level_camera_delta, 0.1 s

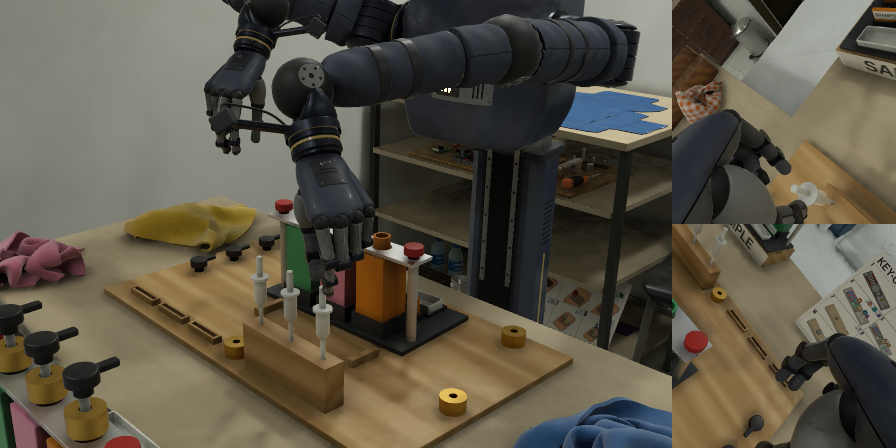R -145 344 1297, 0 100 0, -45 0 -90, 55, tips 15 12 124, 24 82 125, 6 82 125, -10 40 66, -21 39 60. L -15 395 883, 0 100 0, -35 0 94, 15, tips 15 -26 124, 15 -67 126, 7 -44 74, -10 -40 66, -21 -39 59. Base. Camera 1371, 0 35 94, 100 0 0

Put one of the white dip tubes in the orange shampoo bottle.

R500500500500500500501t500500500i500500500m500500500r500500500l500500500 L500515501500497500501t500500500i499499500m500500500r500500500l501500499 B500500500
